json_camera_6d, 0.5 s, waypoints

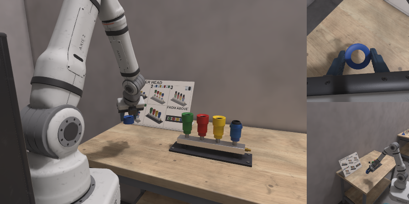R -116 71 956, -19 64 75, 94 -10 32, 50. Camera 432, -2 -97 -23
{"arm": {"position": [-0.116, 0.071, 0.956], "rotation": [-0.278, -0.765, 0.581, 0.942, -0.100, 0.319], "gripper": 0.050}}

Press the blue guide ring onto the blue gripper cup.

{"arm": {"position": [0.048, 0.038, 0.857], "rotation": [-0.268, -0.762, 0.590, 0.947, -0.097, 0.305], "gripper": 0.040}}
